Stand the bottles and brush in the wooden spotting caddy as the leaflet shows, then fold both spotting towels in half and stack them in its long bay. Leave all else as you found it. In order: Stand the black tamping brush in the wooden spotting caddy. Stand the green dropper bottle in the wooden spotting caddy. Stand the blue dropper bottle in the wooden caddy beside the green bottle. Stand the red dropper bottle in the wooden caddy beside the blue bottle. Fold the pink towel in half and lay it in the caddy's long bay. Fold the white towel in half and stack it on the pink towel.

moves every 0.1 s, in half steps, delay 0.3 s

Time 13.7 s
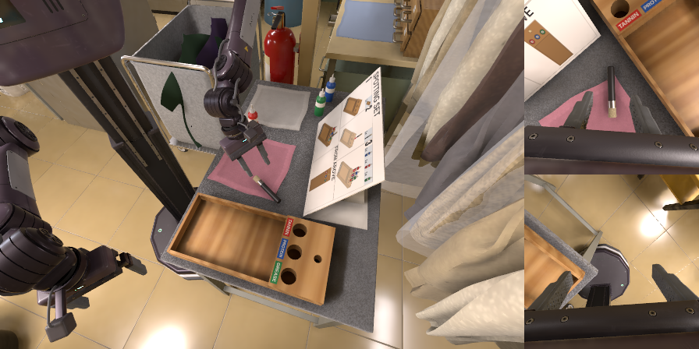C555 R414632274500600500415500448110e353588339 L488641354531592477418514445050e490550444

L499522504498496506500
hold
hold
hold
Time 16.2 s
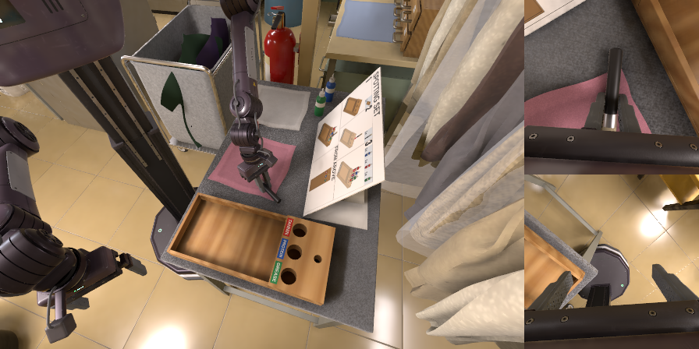C555 R413632274500600500415500448110e353588339 L492672355522594474424500436017e480564440

L498498499
hold
L500500500
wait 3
L500472500501502498500
L501444496504508493500
L509434482511524482500e537474496
L518434466517540469500
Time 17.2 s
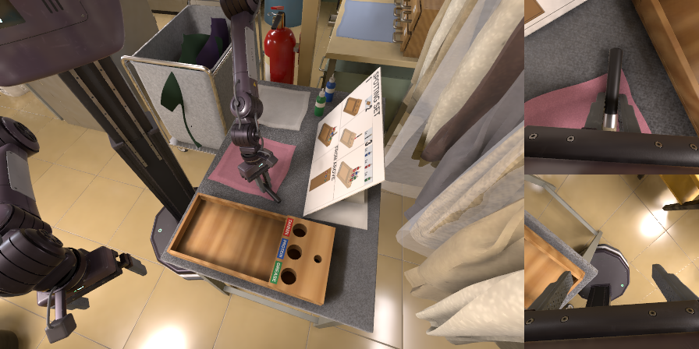C555 R414632274500600500415500448110e353588339 L492672355522594474424500436017e480564440

L528442454522546465500
L529454450525548463500
L529460448527548464500
L531466450531546463500
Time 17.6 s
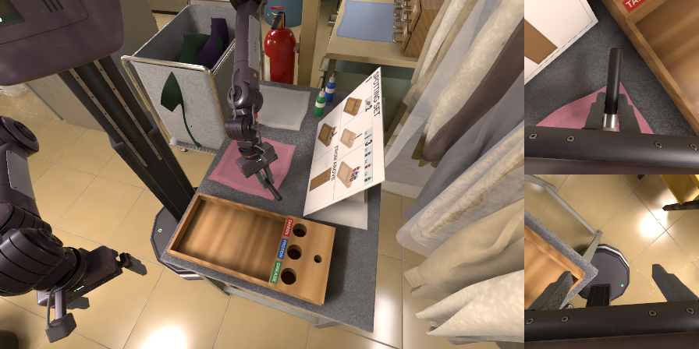C555 R414632274500600500415500448110e353588339 L495659351530592476414515450017e487559439

L531470450533544464500
L529472448534544466500
L527474449536544467500
L527476449538542467500
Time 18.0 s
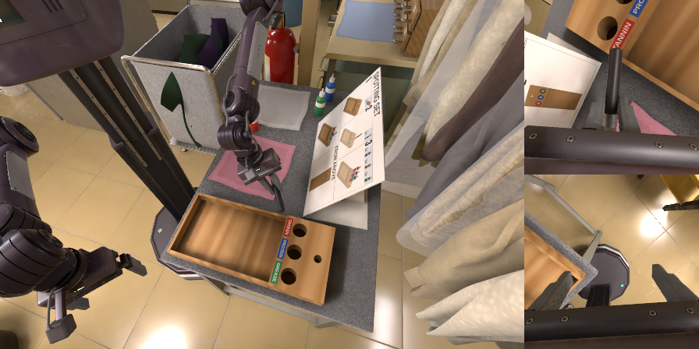C555 R414632274500600500415500448110e353588339 L502651339547586481412546489017e495560427

L529476450542540468500
L527476447544538469500
L527478449544536469500
L527480447546534469500
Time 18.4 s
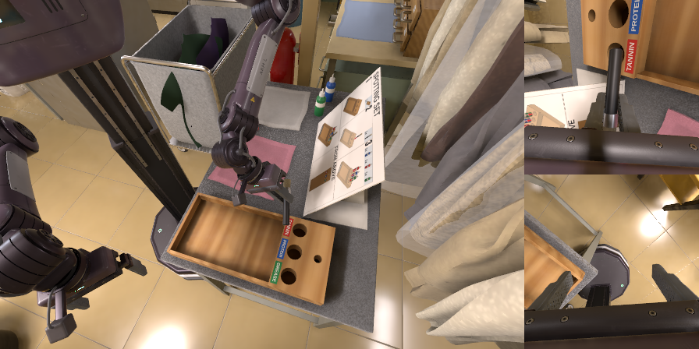C555 R414632274500600500415500448110e352588339 L509645328563576485430564532017e503559409

L528482446547532472500
L530482444549530472500
L530486444551528473500
L531490442553528473500
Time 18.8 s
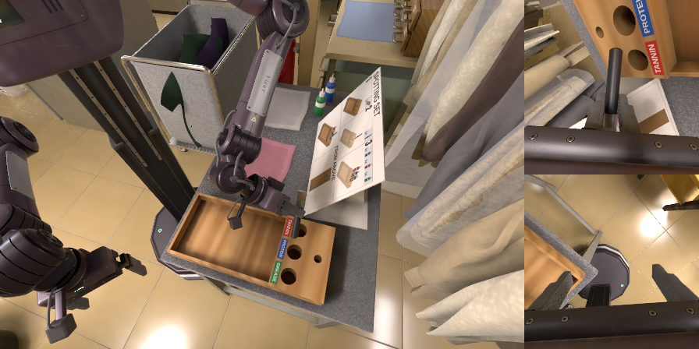C555 R414632274500600500415500448110e352588339 L516641316577563490460559570017e505558392

L529502442553524473500
L528512446548520476500
L517520461538514482500
L507522481526510489500
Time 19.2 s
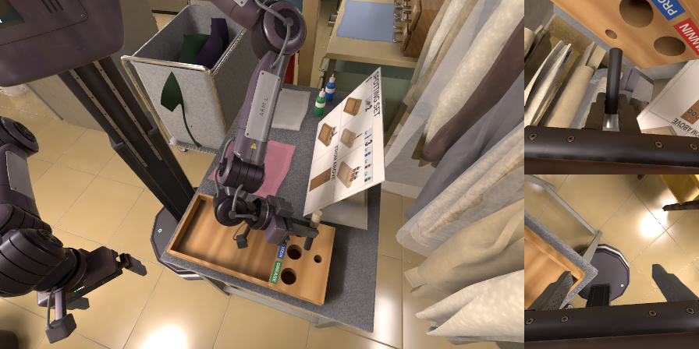C555 R414632274500600500415500448110e352588339 L524638303587549494489531595017e502559375

L501516496514506496500
hold
hold
hold
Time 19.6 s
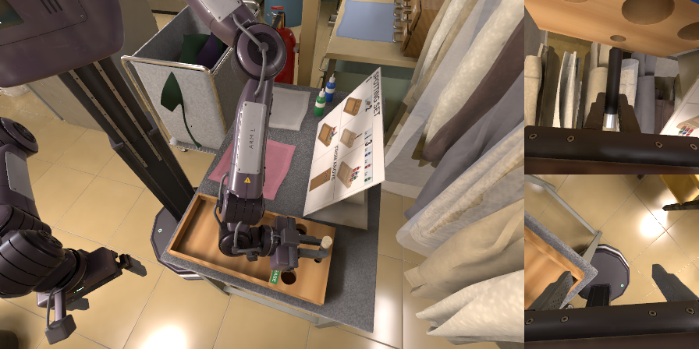C555 R413633273500600500415500448110e352588339 L528643294593537497503501600017e492561361

hold
hold
L497498503
hold
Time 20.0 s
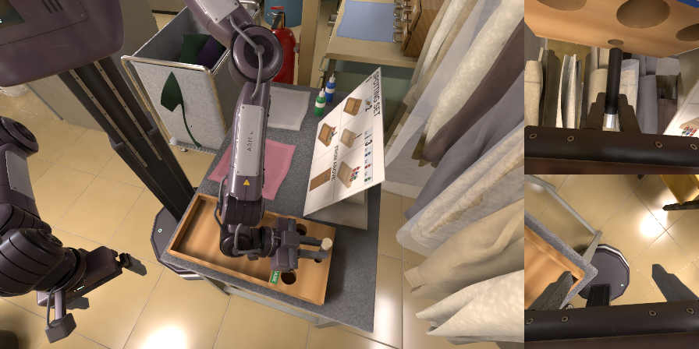C555 R413632274500600500415500448110e352588339 L528643294593537497504500600017e491561360

hold
hold
hold
L498502501
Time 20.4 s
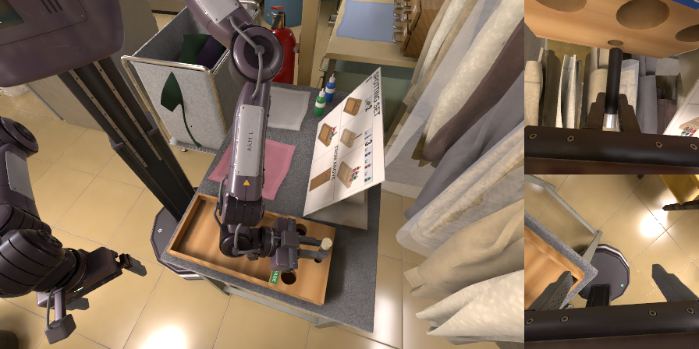C555 R413632274500600500415500448110e352588339 L528643295593537497504500600017e491561360

L496506501
L493508502499500498500
L494508500
L496508501
L498508501
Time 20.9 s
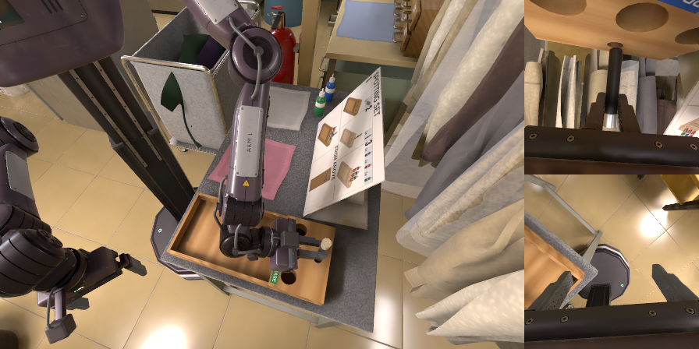C555 R413632274500600500415500448110e352588339 L528644294593537497504500600017e490561360

L498510501
L499508502
L498508501
L499508502
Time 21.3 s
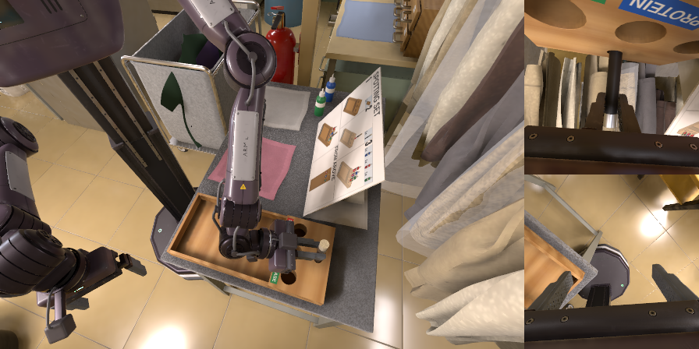C555 R413632274500600500415500448110e352588339 L527647294593536496504500600017e488562358

L498508501
L498508501
L498510501
L499510504
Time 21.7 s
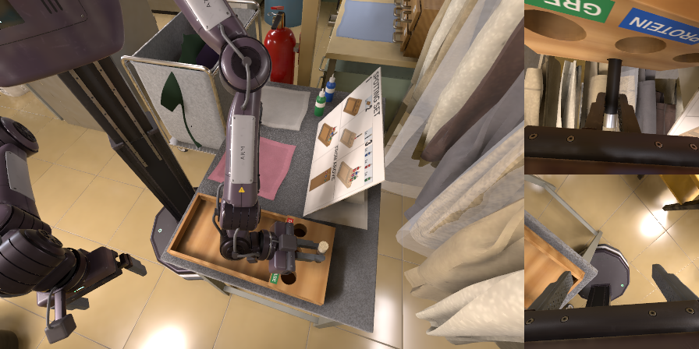C555 R413632274500600500415500448110e352588339 L527649294593536496504500600017e486564357

L497508503
L498508501
L499510502
L499508502500500500517
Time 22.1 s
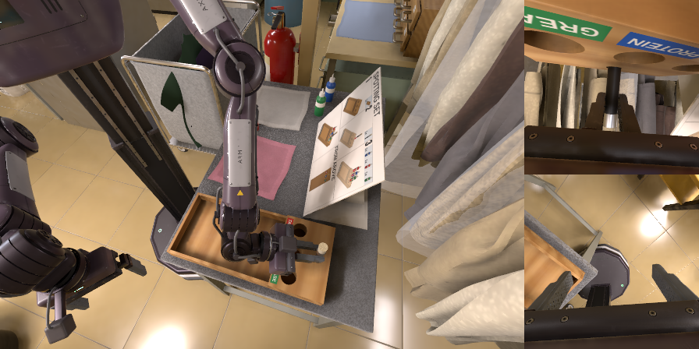C555 R413632274500600500415500448110e352588339 L527652294593536497504500600017e483565356

L498506501
hold
hold
hold
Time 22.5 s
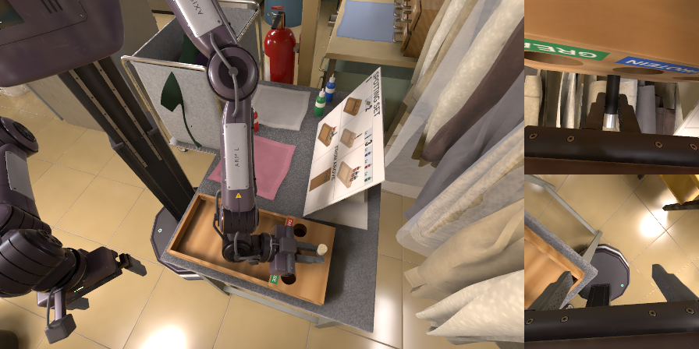C555 R413632274500600500415500448110e352588339 L527654294593536496504500600017e480566355

hold
hold
hold
hold
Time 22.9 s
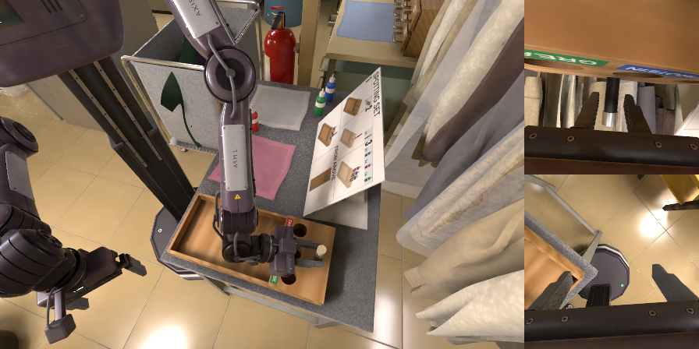C555 R413632274500600500415500448110e352588339 L527655294593536496504500600034e479566355

hold
L499496504
hold
hold
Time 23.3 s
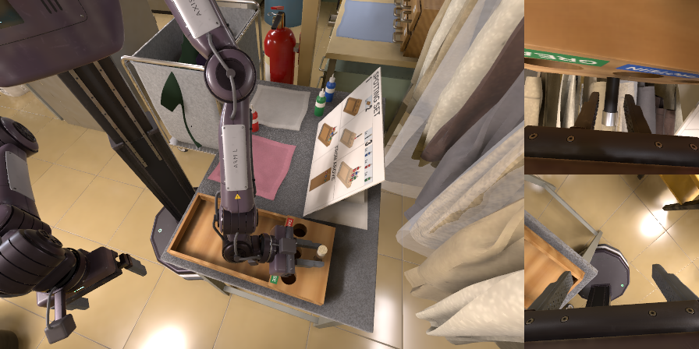C555 R413632274500600500415500448110e352588339 L527655294593536496504500600034e479566355

hold
hold
hold
hold
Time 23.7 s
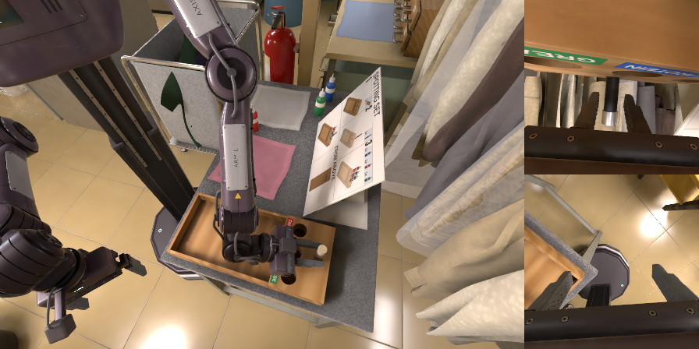C555 R413632274500600500415500448110e352588339 L527655295593536496504500600034e479566355

hold
hold
hold
hold
L474488503
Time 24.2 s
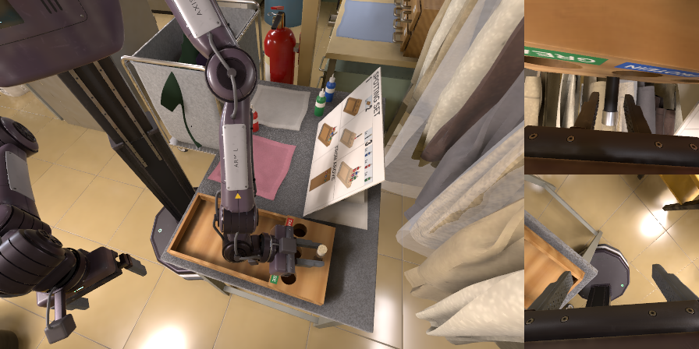C555 R413632274500600500415500448110e352588339 L527655295593536496504500600034e479566355

L451478505502500501500
L448476514505502504500
L456476529509502507532
L474474563518504511500
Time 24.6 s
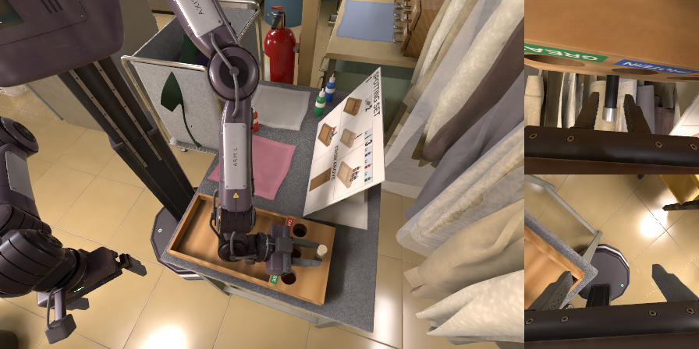C555 R413632274500600500415500448110e352588339 L524653295593536496504500600034e480566356

L492474595524508517500
L510474613529510521500
L516476619533512522500
L520478620535514524500
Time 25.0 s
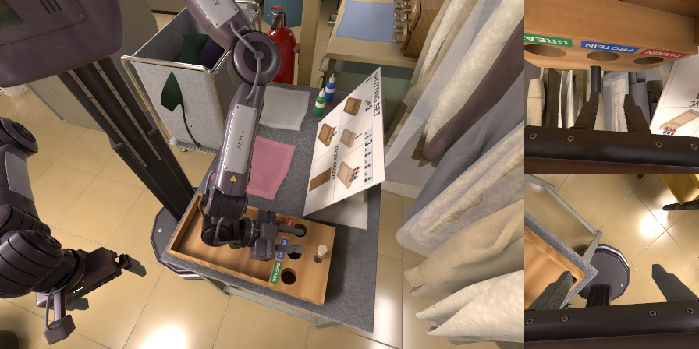C555 R413633273500600500415500448110e352588339 L516648304590543498507490599038e490564364

L523480619536516527500
L525482619537520529500
L525482619537522529500
L525482617535524531500
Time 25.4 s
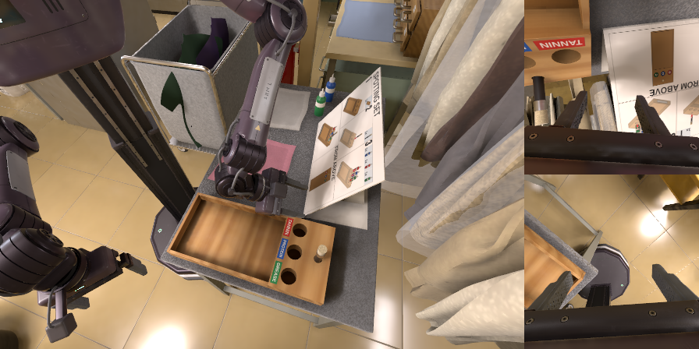C555 R414632274500600500415500448110e352588339 L520643330581559501521469593066e504560390

L525484617534526533500
L526486615533528532500
L525486617532528534500
L525486617530528535500
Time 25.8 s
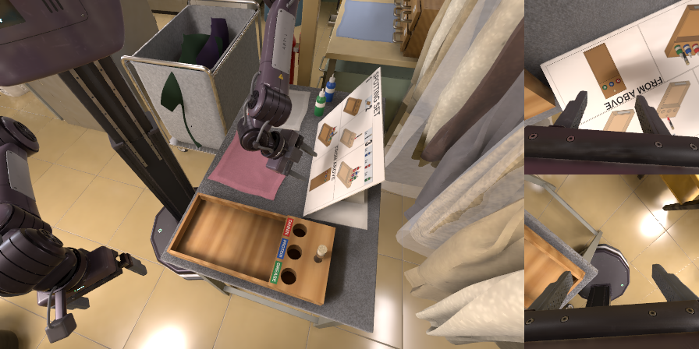C555 R414632274500600500415500448110e352588339 L526639356566575506546453575066e508550416

L525486619528530535500
L525486617526532534500
L523486617523532536500
L526488615519532536500
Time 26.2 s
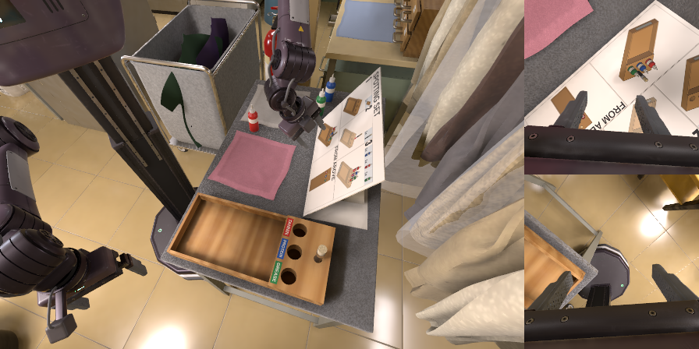C555 R414632274500600500415500448110e353588339 L532636382547588513573454550066e512526429

L526490615515530535500
L525492617514530533500
L525496617512530530500
L526504613511526528500
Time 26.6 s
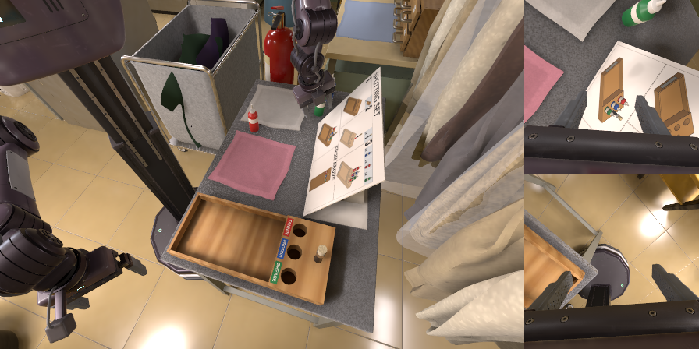C555 R413632274500600500415500448110e353588339 L538634408526595519593470523066e510506434

L523510602508522525500
L514520577505518520500
L507524548503512513500
L500516521502506507500
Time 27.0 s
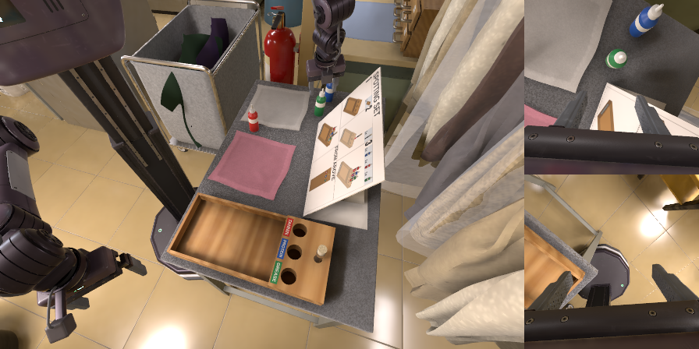C555 R414632274500600500415500448110e353588339 L545634433509597524600491501066e509500434

hold
hold
hold
L498498501
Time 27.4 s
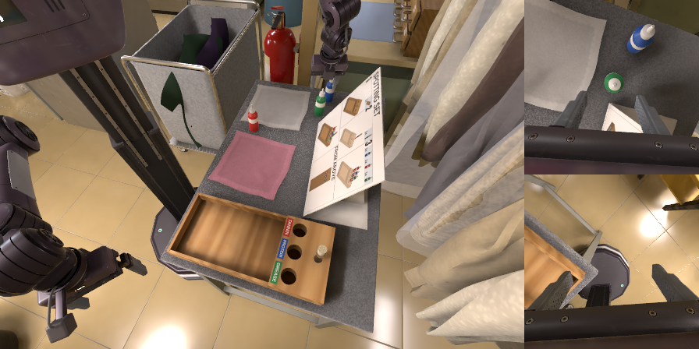C555 R414632274500600500415500448110e353588339 L547639442502597526600500493066e510505433

hold
hold
L496500501
hold
hold
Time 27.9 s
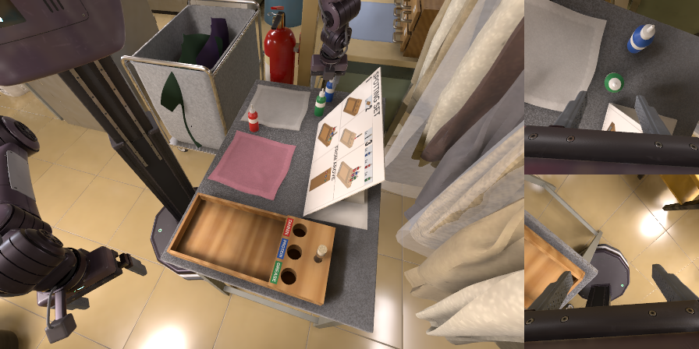C555 R414632274500600500415500448110e353588339 L547638442502597526600500493066e510505433

hold
L501518504
L504538507
L505552512
L504556514
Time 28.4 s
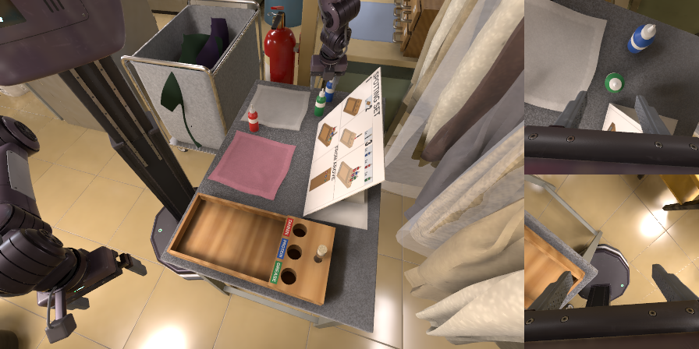C555 R414632274500600500415500448110e353588339 L547639442502597526600500493066e510505433

L500556515
L498550514501500498467
L497540512
L498530508
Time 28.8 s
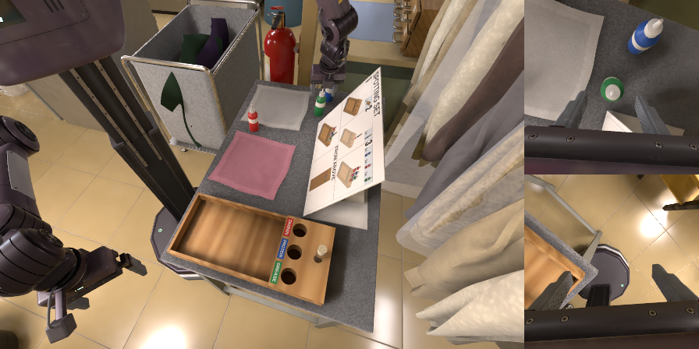C555 R414632274500600500415500448110e353588339 L548650444501597526600500493066e511516433

L498514506
hold
hold
hold
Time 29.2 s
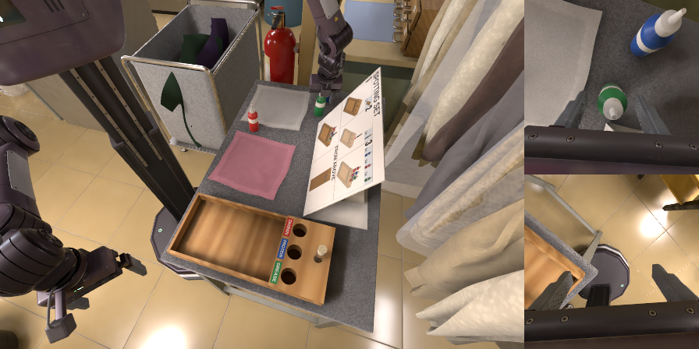C555 R414632274500600500415500448110e353588339 L548659447502597526600500493065e510526433

hold
L498498499500500500495
hold
hold
hold
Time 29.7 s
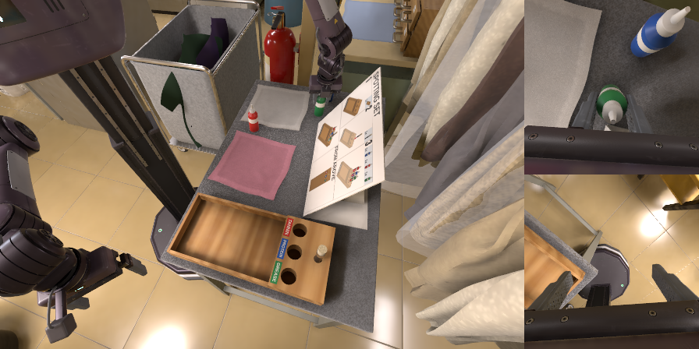C555 R414632274500600500415500448110e353588339 L548660447502597526600500493037e510527432

hold
L496498499
hold
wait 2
L496470499498498499500
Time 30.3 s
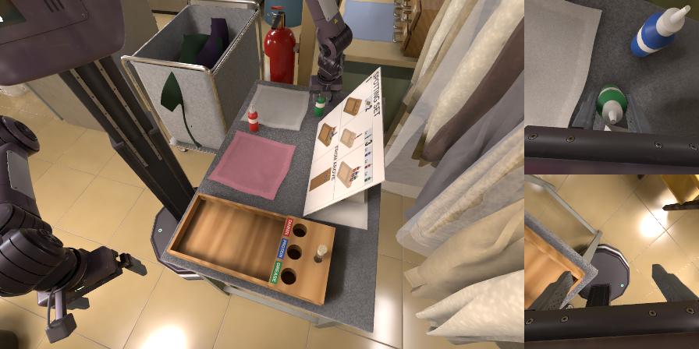C555 R414632274500600500415500448110e353588339 L548660447502596526600500493037e510527432

L495444495498494499500
L486434475497482497500
L471440448493470494500
L462450423492460492500
L455464402491452493500
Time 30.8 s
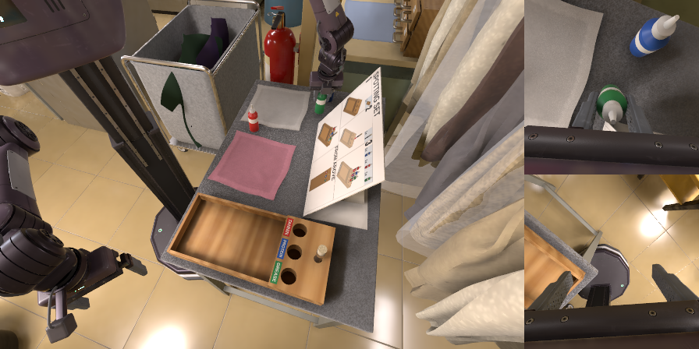C555 R414632274500600500415500448110e353588339 L548654446502597525600499495037e510520433

L453476393491448493500
L454484389490446493500
L457488388489442495500
L457490388491440495500
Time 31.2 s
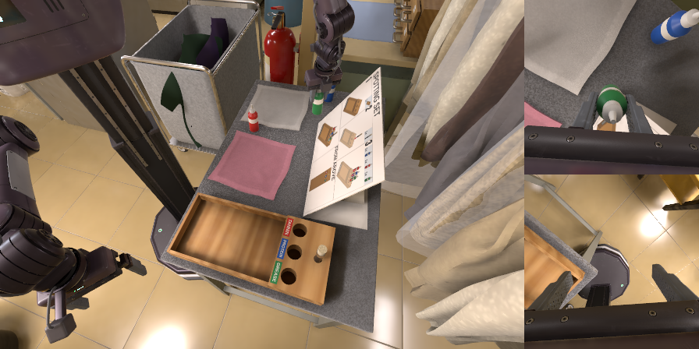C555 R413632274500600500415500448110e353588339 L541644430500598520597495524037e510508433

L459492389490440497500
L459494387490438497500
L462494385490436499500
L464496384492438500500
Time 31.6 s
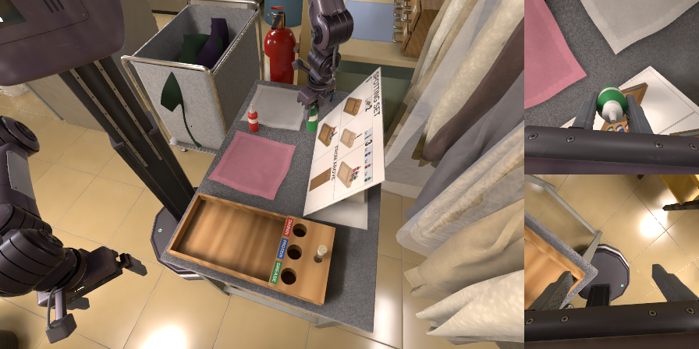C555 R414632274500600500415500448110e353588339 L531641405498599513577494563037e511510433

L466496384491438502500
L466496384493438502500
L468498385493440504500e504568455
L469498383493440504500e504564447
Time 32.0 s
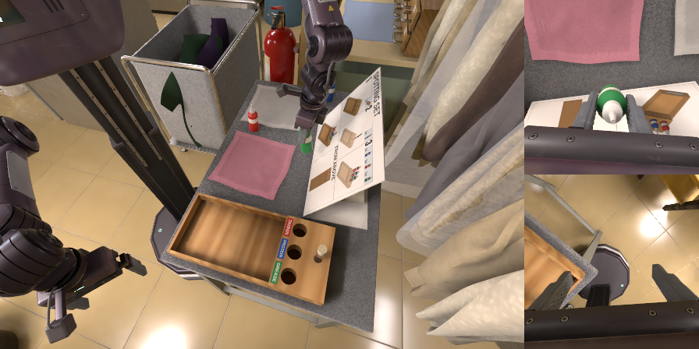C555 R414632274500600500415500448110e353588339 L523640379494600504539499592037e512521430

L470498384494442507500
L473498382494444507500
L475498383494446507500
L477498383495450509500
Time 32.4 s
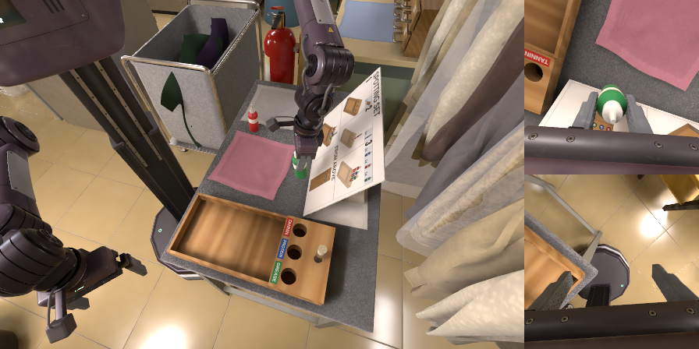C555 R414632274500600500415500448110e353588339 L516640353492600495494505600037e513535421

L479498382495452509500
L481500382495454509500
L483502385497458510500
L484504385498460508500
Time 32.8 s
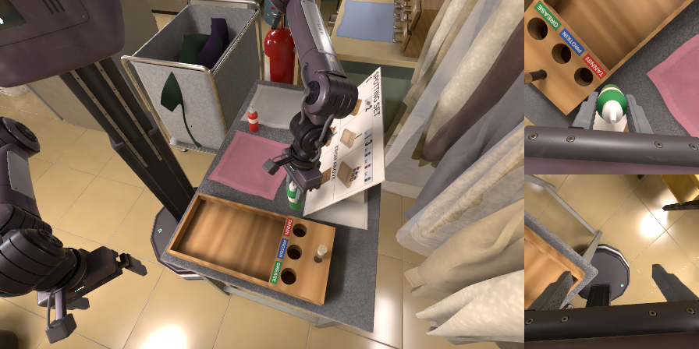C555 R414632274500600500415500448110e353588339 L511640327489599487454506588037e511549406

L488506387498464508500
L491510398498470508500
L494516426497478503500
L498520456498486501500
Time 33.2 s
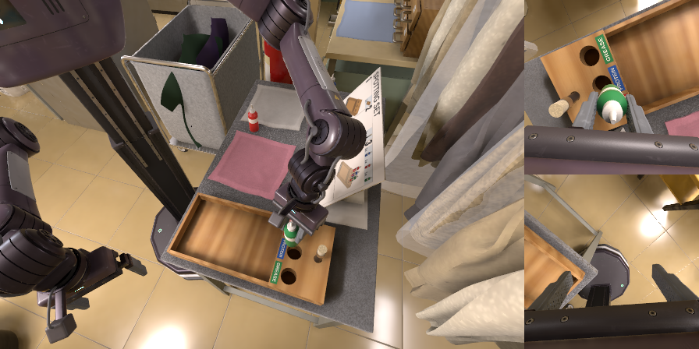C555 R414632274500600500415500448110e352588339 L508642301487597481427503568037e506557385

L499512483499492502500
hold
L499496502
hold
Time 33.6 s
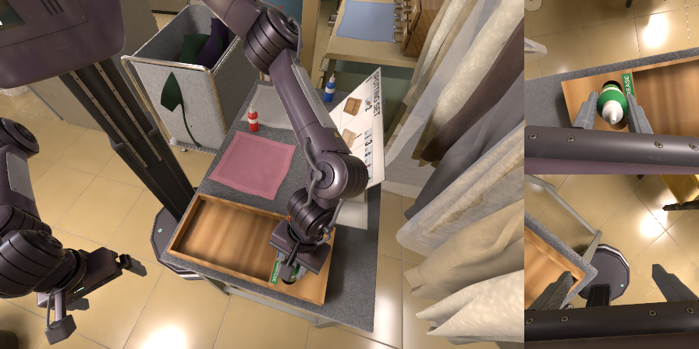C555 R413632273500600500415500448110e352588339 L507646283486597478416500554037e499558369

hold
L491508502
L489520503
L491528504
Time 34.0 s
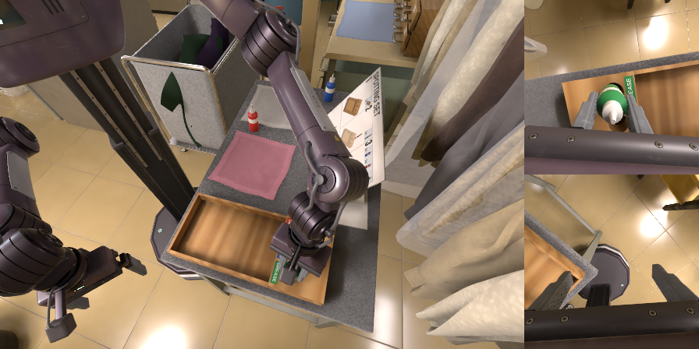C555 R413632274500600500415500448110e352588340 L507646283486597478415500553037e499558367

L495534503
L498538501
L498534501501500498512
L498520501
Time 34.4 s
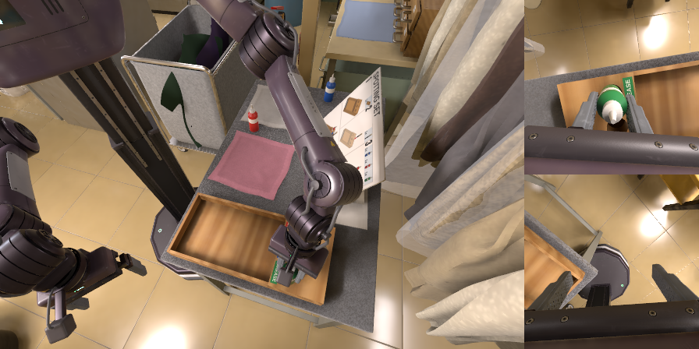C555 R413632274500600500415500448110e352588339 L506650283486597478415500553037e497559367

L498506501
L498498501
hold
hold
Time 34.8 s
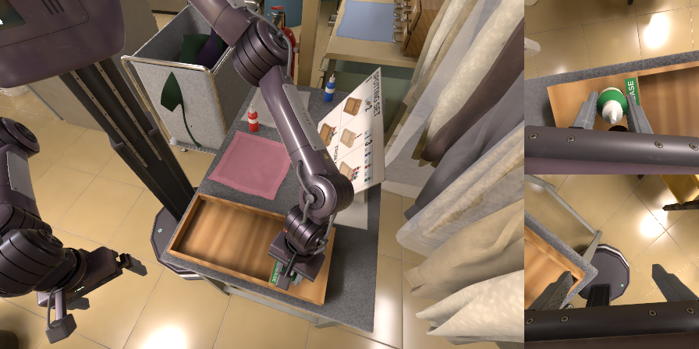C555 R414632274500600500415500448110e352588339 L506658283487597479415500553037e494560363

hold
hold
hold
hold
L496498505
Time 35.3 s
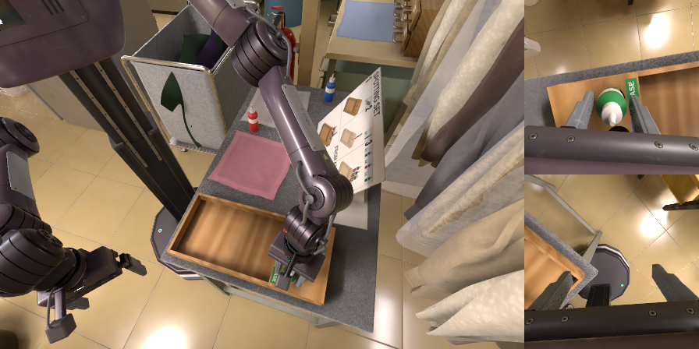C555 R413632274500600500415500448110e352588340 L506658282487597478415500553049e494560363

hold
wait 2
L502472509
L506444516500502500500
L510434532501512498500
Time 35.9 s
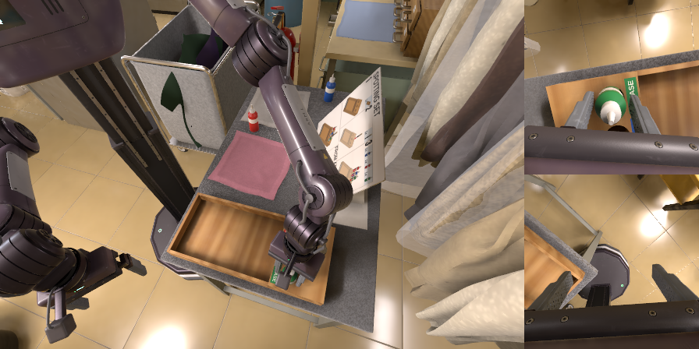C555 R413632274500600500415500448110e352588339 L506658283487597478415500553049e494561364

L509436550500524494517
L513442579501536490500
L516454604503548488500
L519466618505554489500
